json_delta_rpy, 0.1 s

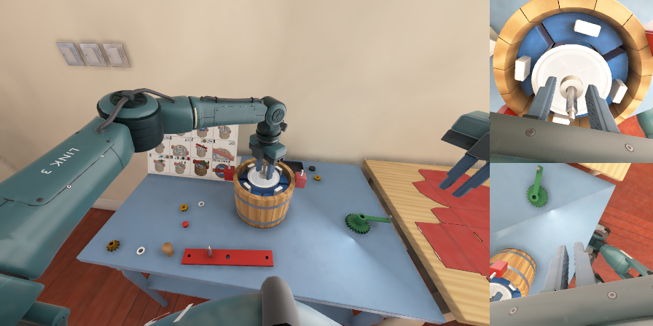R 388 -331 330, 0 0 -100, -84 -55 0, 10. L 549 15 177, 0 1 -100, -70 -72 -1, 40. Base. Head 9 39. Camera 114 13 562, 77 12 -63, 15 -99 0

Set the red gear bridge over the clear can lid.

{"left": {"position": {"x": -1.9, "y": 3.2, "z": 16.7}}}
